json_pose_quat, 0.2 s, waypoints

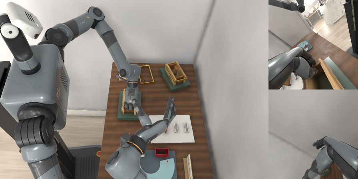R 467 -193 1443, 5 100 3, 99 -5 -10, 96, tips 17 -13 122, 29 106 123, 6 107 125, -18 107 121. L 408 113 948, 0 -5 -100, 17 98 -5, 2, tips 17 -38 123, 24 -56 124, 6 -56 124, -13 -42 57. Camera 364 -571 2024, 7 60 -80, 99 -11 0
{"right": {"position": [0.467, -0.193, 1.443], "rotation": [0.519, -0.530, -0.453, -0.495], "gripper": 0.096, "thumb": [0.017, -0.013, 0.122], "index": [0.029, 0.106, 0.123], "middle": [0.006, 0.107, 0.125], "ring": [-0.018, 0.107, 0.121]}, "left": {"position": [0.408, 0.113, 0.948], "rotation": [0.000, -0.085, -0.996, 0.026], "gripper": 0.002, "thumb": [0.017, -0.038, 0.123], "index": [0.024, -0.056, 0.124], "middle": [0.006, -0.056, 0.124], "ring": [-0.013, -0.042, 0.057]}}

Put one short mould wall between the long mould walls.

{"right": {"position": [0.466, -0.194, 1.443]}, "left": {"position": [0.408, 0.113, 0.943], "rotation": [0.000, -0.085, -0.996, 0.025], "gripper": 0.000, "thumb": [0.022, -0.069, 0.108], "index": [0.023, -0.040, 0.117], "middle": [0.006, -0.041, 0.116], "ring": [-0.013, -0.042, 0.056]}}
